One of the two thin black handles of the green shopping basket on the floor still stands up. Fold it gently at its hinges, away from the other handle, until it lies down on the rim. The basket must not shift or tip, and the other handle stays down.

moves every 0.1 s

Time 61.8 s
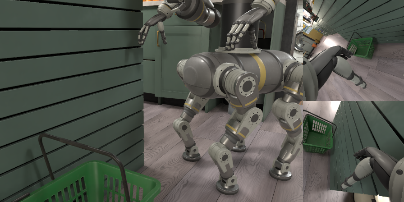C515 R504512522500600500407500464081t513490603i518589604m503590605r489590602l476588586e574486591 L570512456500600500593500536081t513510603i518411604m503410605r489410602l476412586e643412483

hold
L494502496500499500500t500497501i500503501m500504500r500504500l500503501
L485506491500497500500t500493501i500507501m500507500r500507500l500505503
L473510484500495501500t500490501i500510501m500510500r500510500l500507504
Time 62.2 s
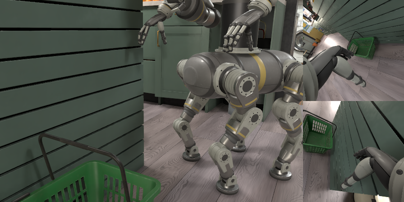C515 R504512522500600500407500464081t513490603i518589604m503590605r489590602l476588586e574486591 L567513454500600500592500538081t513508604i518414605m503414605r490414602l476415587e643417482

L463512479499493501500t500489500i500511500m500511500r500511500l500506503
L457513477499493500500t500489500i500510500m500511500r500511500l501506503
L456514476499493500500t500489500i500510500m500511500r500511500l501507502
L457515475500493501500t500489500i500511500m500511500r500511500l500509502
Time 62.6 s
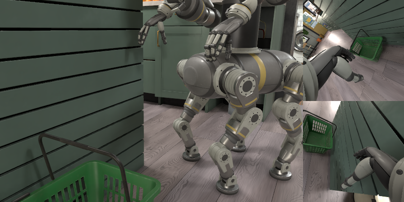C515 R504512522500600500407500464081t513490603i518589604m503590605r489590602l476588586e574486591 L548520444499600499587501549051t513493605i518429606m503429605r490429602l477425592e639444480

L457514476500493501500t500488500i500511500m500512500r500511500l500511501
L457514476499493500500t500489500i500511500m500512500r500511500l499509499
L457515475499493500500t500497500i500502500m500501500r500506500l500508499
L457515475499493501500t501484497i500509498m500504499r500505500l500506499
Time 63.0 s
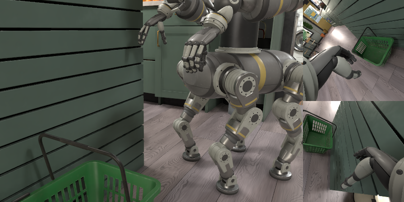C515 R504512522500600500407500464081t513490603i518589604m503590605r489590602l476588586e574486591 L530526433499600498582502557031t513482605i518439606m503439605r490440602l477437592e626469472

L457515476499493501500t500501500i500503500m500502500r500501500l500497500
L457515476499493501500t500498500m500504500r500502500l500499500
L457515476499492501500t500493498i500504499m500503499l500502500
L457516476499493501500t502478493i500511497m500506498
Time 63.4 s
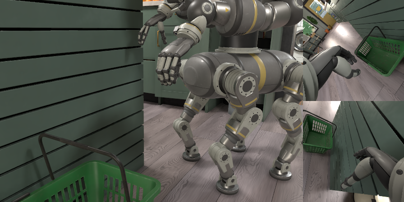C515 R504512522500600500407500464081t513490603i518589604m503590605r489590602l476588586e574486591 L511533423498600497575504566018t513475603i518445605m503443605r490442602l477438592e607486466

L457516476500493501500t500501500i500499500m500500501
L458517476500493501500m500499501
L458517476499493501500t499514504
L458518477499493501500m500499500
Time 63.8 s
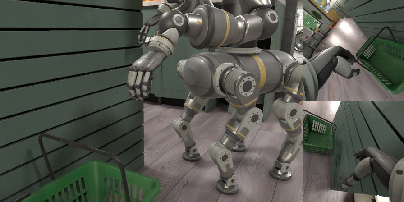C515 R504512522500600500407500464081t513490603i518589604m503590605r489590602l476588586e574486591 L495539414497600497569504572021t513477604i518443605m503443605r490442602l477440592e585495462

L458519476499493501500
L459521477499493500500
L460522477499493500500
L464523480499493501500
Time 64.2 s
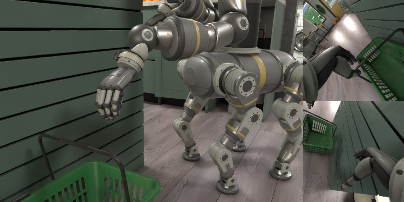C515 R504512522500600500407500464081t513490603i518589604m503590605r489590602l476588586e574486591 L475549403497600495560506580024t513479605i518443605m503443605r490442602l477440592e563499460

L470524482499492501500
L478523488499493501500
L487520493499494501500
L495514497
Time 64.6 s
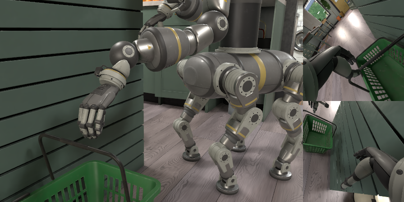C515 R504512522500600500407500464081t513490603i518589604m503590605r489590602l476588586e574486591 L467558398496600494553507585024t513479605i518443605m503442605r490442602l477440592e547498460

L498506499
hold
hold
L500502499
L499510498
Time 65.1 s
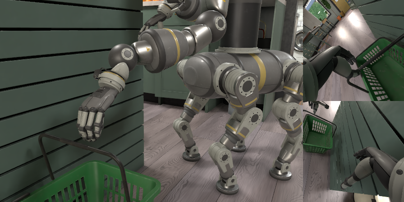C515 R504512522500600500407500464081t513490603i518589604m503590605r489590602l476588586e574486591 L467559398496600494552507585024t513479605i518443605m503442605r490442602l477440592e546497460

L498517497t500497500i500501500m500502500r500502500l500501500
L499520498m500501500r500503500l500503500
L500517498t500495499i500502500
L500509499t500499500i500502500m500502500
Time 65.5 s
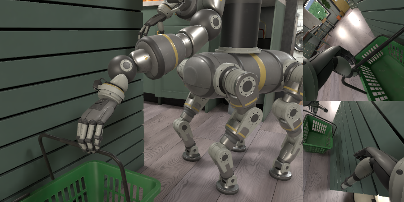C515 R504512522500600500407500464081t513490603i518589604m503590605r489590602l476588586e574486591 L466567397496600494552507585020t513476604i518444605m503444605r490445602l477442592e542496459

L500503500t500496499m500501500
Lt500501500m500501500
Lt500498500i500501500m500501500r500503500l500503500
Lt500498500i500501500r500505500l500505500
Lt500499500i500502500m500503500r500503500l500503500
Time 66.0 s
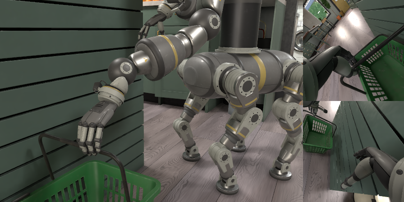C515 R504512522500600500407500464081t513490603i518589604m503590605r489590602l476588586e574486591 L466568397496600494552507585017t513475604i518445605m503445605r490446602l477444592e541496459

Lt500497500i500504500m500505500r500504500l500504500
Lt500497500i500504500m500505500r500505500l500506500
Li500505500m500505500r500505500
Lt500497500i500505500m500505500r500505500l500506500
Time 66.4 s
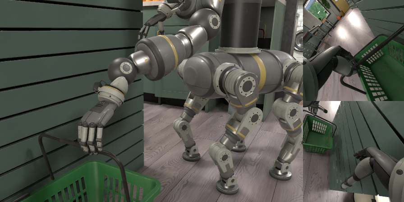C515 R504512522500600500407500464081t513490603i518589604m503590605r489590602l476588586e574486591 L466568397496600494552507585009t513472604i518450605m504451605r489452603l477451592e541496459

Lt500501500i500505500m500505500r500500499l500505500
Li500505500m500505500
Li500505500m500500499
Lt500495499i500501499m500501499l500502500
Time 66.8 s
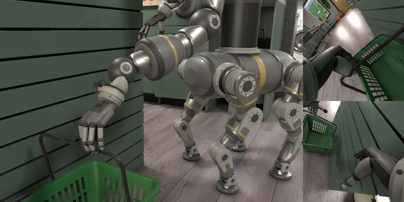C515 R504512522500600500407500464081t513490603i518589604m503590605r489590602l476588586e574486591 L466568397496600494552507585006t513473605i518455606m503455606r489452602l477456592e542496459

Lt500494499
Lt500493499i500500499m500502500
Lt500495499
Lt500496499i500503499m500503499
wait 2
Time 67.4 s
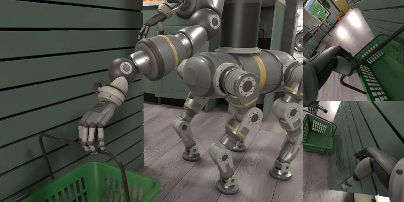C515 R504512522500600500407500464081t513490603i518589604m503590605r489590602l476588586e574486591 L466568397496600494552507585005t513471605i518453605m503454606r489452602l477458592e542496459

L504499506
L508498514
L513498522
L517500528e528508513
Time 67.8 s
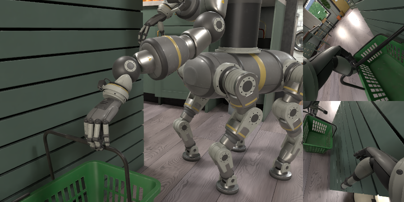C515 R504512522500600500407500464081t513490603i518589604m503590605r489590602l476588586e574486591 L469567402496600494552507585005t513471605i518454605m503454606r489452602l477458592e547499464

L520504533e533507512
L521508534e532506511
L520513535e528505512
L520517534e523503514
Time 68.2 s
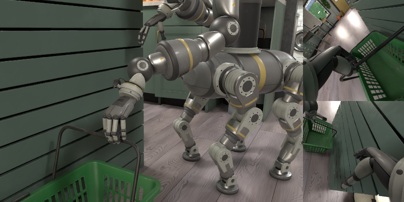C515 R504512522500600500407500464081t513490603i518589604m503590605r489590602l476588586e574486591 L478570416496600493552508585005t513472605i518454605m503454605r489452602l477458592e560501469

L519521533501500500500e519502512
L518525531e514501510
L516528527e509500506
L514531525e504500501
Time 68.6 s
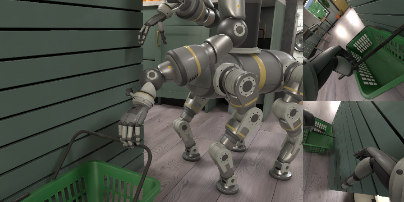C515 R504512522500600500407500464081t513490603i518589604m503590605r489590602l476588586e574486591 L485579428496600494552507585004t513471604i518455605m503455605r489452602l477458592e567502473

L513535521i500501500e497501500
L511537518t501496499e490501501
L508536514e483501501
L506533510500499500500e478501502
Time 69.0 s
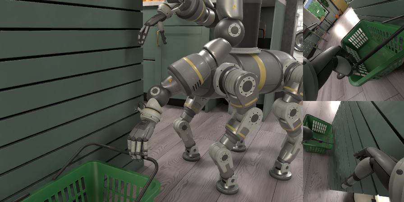C515 R504512522500600500407500464081t513490603i518589604m503590605r489590602l476588586e574486591 L490593437496600494552507585004t513472605i518455605m503456605r489452602l477457592e563502473

L504528506e477501504
L502522504
L501517502t500495499
L501512502
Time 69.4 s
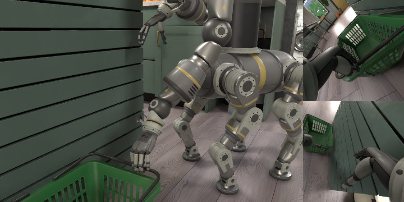C515 R504512522500600500407500464081t513490603i518589604m503590605r489590602l476588586e574486591 L492605440497600494551507585004t513472605i518455605m503456605r489452602l477457592e554502475

L500508501
L500505500501500500500
L500502500
hold
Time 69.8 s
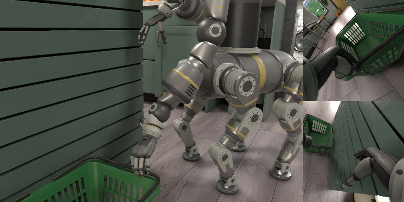C515 R504512522500600500407500464081t513490603i518589604m503590605r489590602l476588586e574486591 L492608440497600494552507585004t513472605i518455605m503456605r489452602l477457592e550502475

hold
L500501500t500498499m500500499
Lt500501500m500501500
Li500499500m500499500r500499500l500499500
L500499500
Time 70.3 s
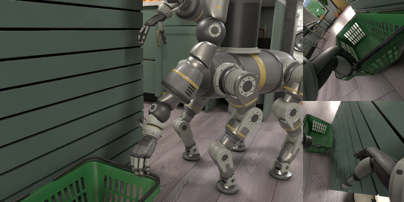C515 R504512522500600500407500464081t513490603i518589604m503590605r489590602l476588586e574486591 L492608440497600494551507586005t513473605i518455605m503455605r489452602l477457592e550502474

L500497500i500499500
L500493500t500501500i500499500m500499500r500498500l500498500
L500484500t500505500i500495500m500496500r500495500l500495500
L500475499t500507499i500491500m500491500r500491500l500488500
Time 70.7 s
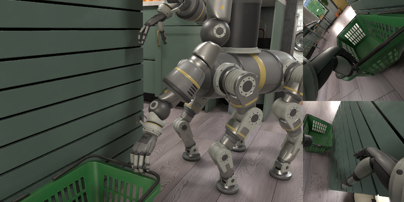C515 R504512522500600500407500464081t513490603i518589604m503590605r489590602l476588586e574486591 L492604440497600495551506586010t513475605i518453605m503453605r489449602l477455592e555502475

L499464497t500509499i500488500m500490499r500491500l499485500e537499495
L498458496t500509499i500487500m500487500r500490500l500488500e536496489
L496457494t500510500i500487500m500487500r500489500l500488500e529495488
L495460494t500511500i500488500m500487500r500488500l500486500e522495489
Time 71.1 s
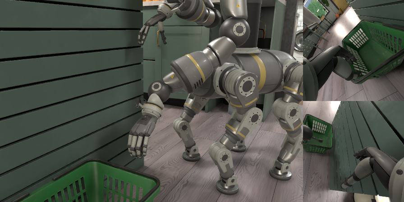C515 R504512522500600500407500464081t513490603i518589604m503590605r489590602l476588586e574486591 L491588438497600495551506586034t513485604i518438605m503439605r489437602l477439592e569501472

L495468494t500511500i500488500m500488500r500487500l500485499
L497478495t500512500i500489500m500488500r500487500l500488498
L498489496t500512500i500489500m500488500r500488500l500490497
Lt500512500i500489500m500488500r500489500l500491496
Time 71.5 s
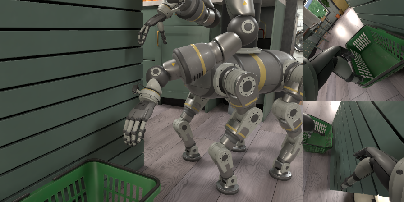C515 R504512522500600500407500464081t513490603i518589604m503590605r489590602l476588586e574486591 L490578436497600495551506586063t513499604i518424605m503424605r489421602l476423591e574500469

Lt500511499i499491500m500489500r500490500l500491496
Li499494500m500490500r500492500l500492496
Lt500504499i500494499l500496498
Ll500498499
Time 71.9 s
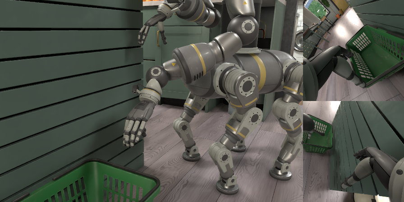C515 R504512522500600500407500464081t513490603i518589604m503590605r489590602l476588586e574486591 L490578436497600495551506586081t512509604i517414605m503412605r489411602l476413586e574500469

hold
hold
hold
hold
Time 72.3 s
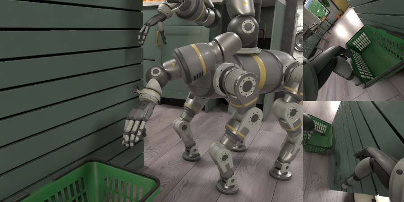C515 R504512522500600500407500464081t513490603i518589604m503590605r489590602l476588586e574486591 L490578436497600495551506586081t512511603i518411604m503410605r489410602l476412586e574500469

hold
hold
hold
hold
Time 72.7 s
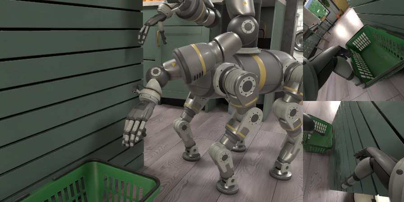C515 R504512522500600500407500464081t513490603i518589604m503590605r489590602l476588586e574486591 L490578436497600495551506586081t512511603i518411604m503410605r489410602l476412586e574500469

done
